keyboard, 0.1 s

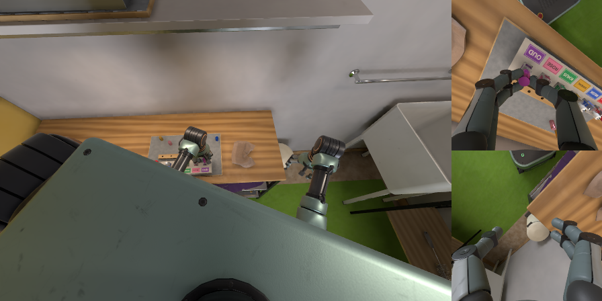R 342 702 234, 0 100 0, -76 0 65, 80, tips 0 -49 146, 12 48 146, -12 48 146. L -117 762 312, 0 100 1, -85 0 -53, 6, tips 0 11 144, 12 -13 146, -12 -12 146. Base. Head 22 64. Camera 865, 0 90 43, 100 0 0

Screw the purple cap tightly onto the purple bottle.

L> e12 x6
